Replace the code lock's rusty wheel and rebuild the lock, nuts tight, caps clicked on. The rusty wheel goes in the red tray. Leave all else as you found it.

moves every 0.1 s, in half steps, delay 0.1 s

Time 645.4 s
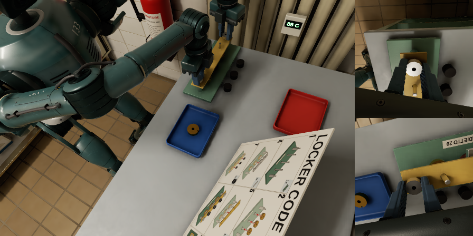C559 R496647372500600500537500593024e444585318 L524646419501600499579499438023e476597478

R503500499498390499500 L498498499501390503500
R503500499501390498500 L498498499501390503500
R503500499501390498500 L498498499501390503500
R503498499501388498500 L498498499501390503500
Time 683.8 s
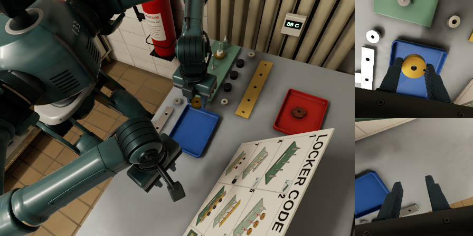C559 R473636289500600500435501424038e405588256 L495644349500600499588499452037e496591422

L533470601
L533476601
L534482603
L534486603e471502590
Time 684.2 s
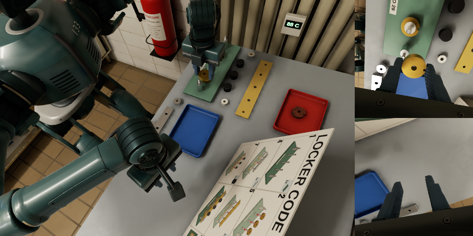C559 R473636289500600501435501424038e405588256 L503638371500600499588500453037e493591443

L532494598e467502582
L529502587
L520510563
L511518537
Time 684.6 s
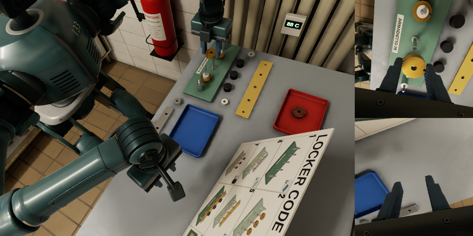C559 R473636289500600500435501424038e405588256 L509637392500600500588500453037e487592461

L505518516
hold
L500502500
hold
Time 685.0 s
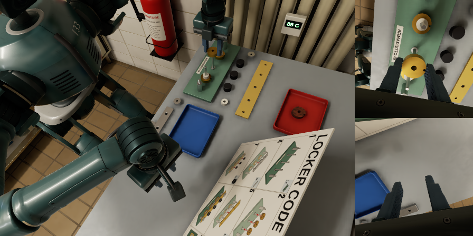C559 R473636289500600500435501424038e405588256 L510640395500600500588500453037e485594465

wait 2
L501500498
L501504498
L500508500
L500510500
L500512500
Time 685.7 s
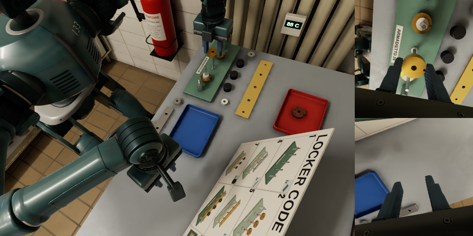C559 R473636289500600500435501424038e405588256 L510641395500600500588500453037e485595465

L500512500
L500510500
L500510500
L500510500
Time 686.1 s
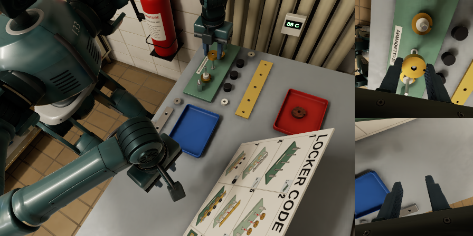C559 R473636289500600500435501424038e405588256 L511644395500600500588500453037e485596465

L500512500
L500512500
L500510500
L500510500
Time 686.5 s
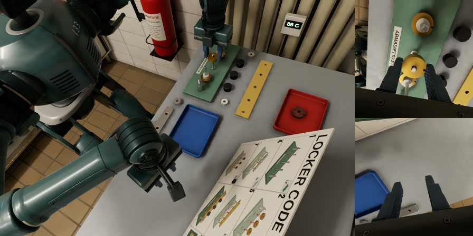C559 R473636289500600500435501424038e405588256 L511646395500600500588500453037e485596465

L497510501
L497512501
L500510500
L500510500
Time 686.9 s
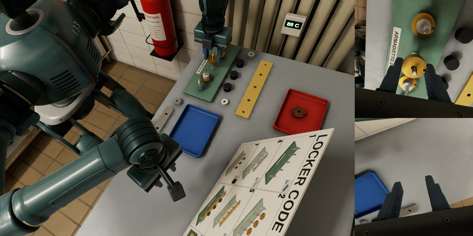C559 R473636289500600500435501424038e405588256 L511649395500600500588500453037e485597466

L500512500
L500512500
L500510500
L500510500
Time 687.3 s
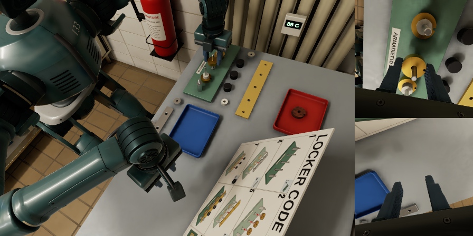C559 R473636289500600500435501424038e405588256 L511651395500600500588500453037e485598466

L500510500
L500510500
L498510499
L498510499
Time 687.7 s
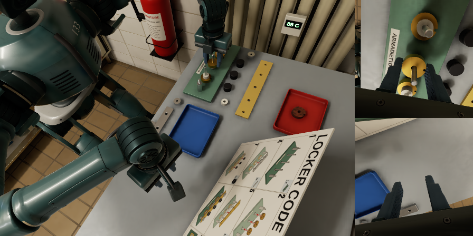C559 R473636289500600500435501424038e405588256 L511654395500600500588500453037e485599466

L500512500
L500512500
L500510500
L498510499
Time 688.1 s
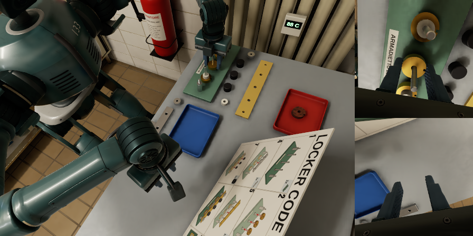C559 R473636289500600500435501424038e405588256 L511657395500600500588500453037e485600466

L498508499
hold
hold
L500502500499500502515
hold
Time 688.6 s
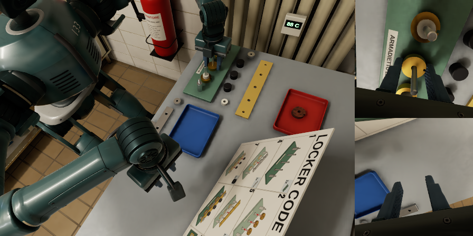C559 R473636289500600500435501424038e405588256 L511657395501600500588500453037e485600466

hold
hold
L500500500
hold
L500488500
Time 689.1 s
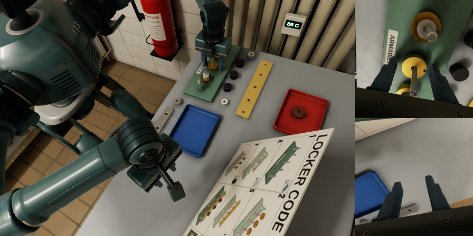C559 R473636289500600500435501424038e405588256 L511658395500600500588500453052e485601466

L500468500e501484498
L500446500e497474501
L500432500
L501432496
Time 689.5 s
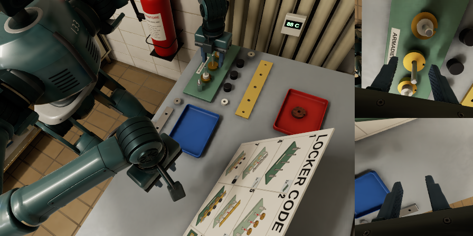C559 R473636289500600500435501424038e405587256 L511651395500600500588500453052e485597466

L504436489
L507456466
L513474433
L517494407
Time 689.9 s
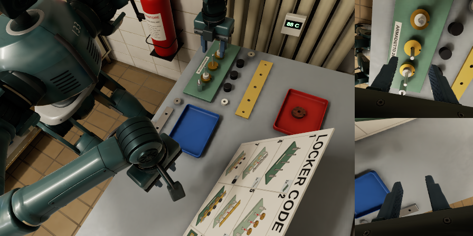C559 R473636289500600500435501424038e405588256 L511638391500600500588500453052e487593462

L518510397
L520528399501500498500e528498406
L518546403
L515560421
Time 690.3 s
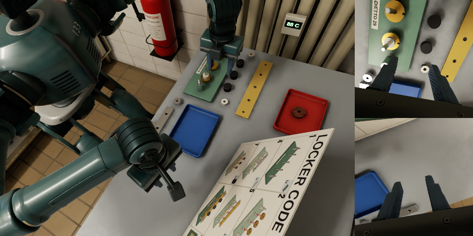C559 R473636289500600500435500424038e405588256 L515639370499600500588501453052e494592442

L511570445
L507564471
L502550488
L501530496
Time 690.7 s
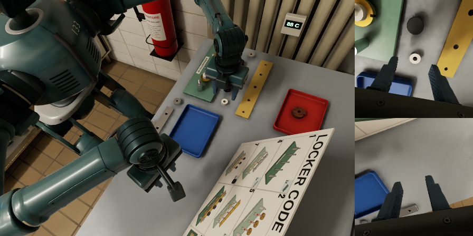C559 R473636289500600500435500424038e405588256 L517653357499600501588501452052e496598429

hold
hold
hold
L500512500500500500486
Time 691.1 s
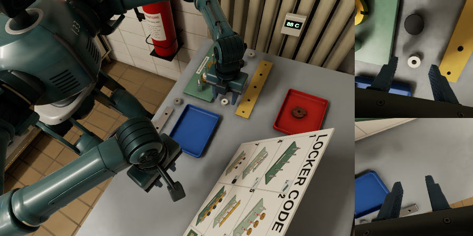C559 R473636289500600500435501424038e405588256 L517657357500600500588500452052e496599429

L500522500
L499524502
L499518502
L500510500
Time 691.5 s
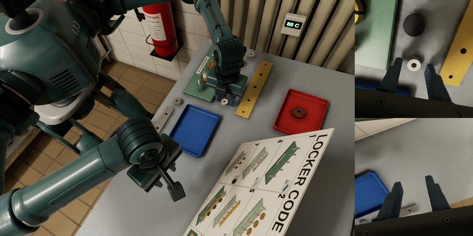C559 R473636289500600500435501424038e405588256 L517660357500600500588500452038e496601429

hold
hold
hold
L500500500500500500462
hold
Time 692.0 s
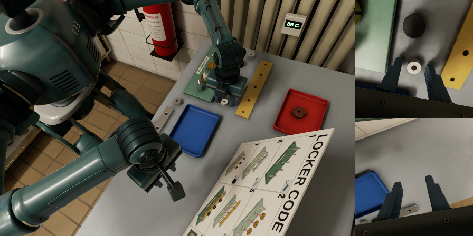C559 R473636289500600500435501424038e405588256 L517662357500600500588500452038e496602429

hold
hold
hold
hold
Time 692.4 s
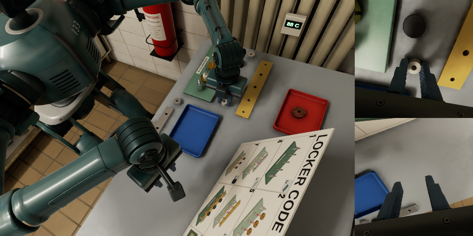C559 R473636289500600500435501424038e405588256 L517662357500600500588500452021e496602429

L500488500e499488504
L499466502e499476504
L498442514
L495424536
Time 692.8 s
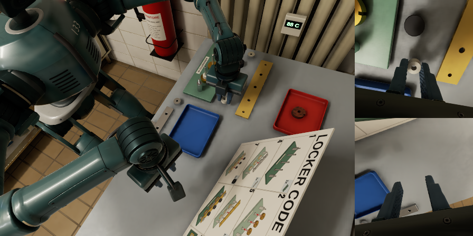C559 R473636289500600500435500424038e405588256 L517657357500600500588500452021e496599429

L489420560
L485430579
L483448591
L481460599
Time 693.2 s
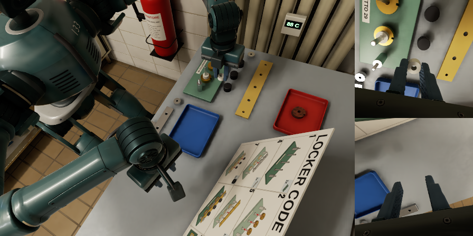C559 R473636289500600501435501424038e405588256 L515641371501600500588499453021e494593441

L481476599e468496588
L483490591499502502500e463498583
L486506569
L494520540
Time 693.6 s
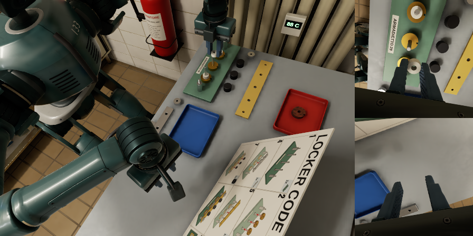C559 R473636289500600500435501424038e405588256 L511637391500600499588499452021e487592460

L497520516
L499510504
hold
hold
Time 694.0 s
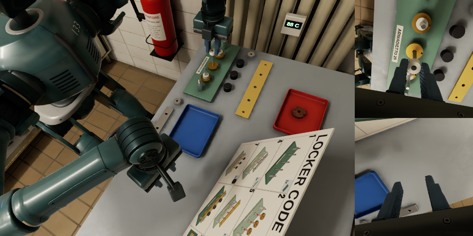C559 R473636289500600500435501424038e405588256 L510640395500600500588500452021e485594465

L500502500
L502502501
L502504501
L500508500
L500512500
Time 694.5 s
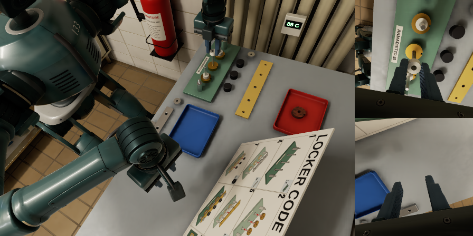C559 R473636289500600500435501424038e405588256 L511640395500600500588500452021e485594465

L500512500
L500512500
L500512500
L500512500
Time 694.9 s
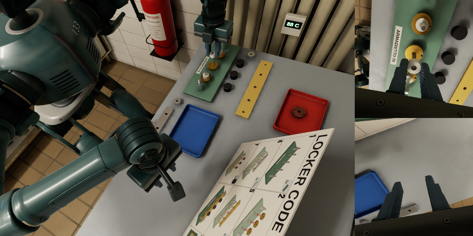C559 R473636289500600500435501424038e405588256 L511643395500600500588500452021e485595465

L500512500
L500510500
L500510500
L500512500
